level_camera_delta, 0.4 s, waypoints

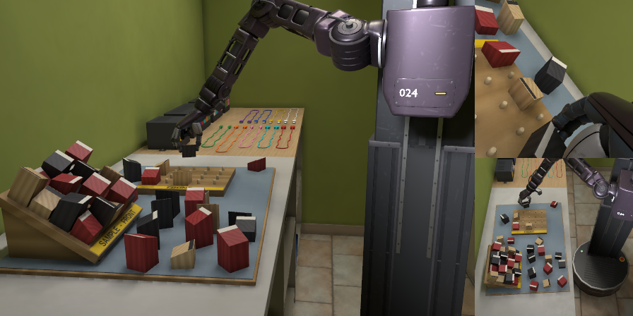R -152 307 1300, 0 100 0, -99 0 -17, 34, tips 13 16 104, 19 63 105, 5 63 105, -9 36 47, -18 35 43. Base. Camera 393, -1 25 97, 100 2 0

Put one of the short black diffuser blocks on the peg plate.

R500500500500500500485t503530490i498483496m500485495r500500500l500500500 B612532404
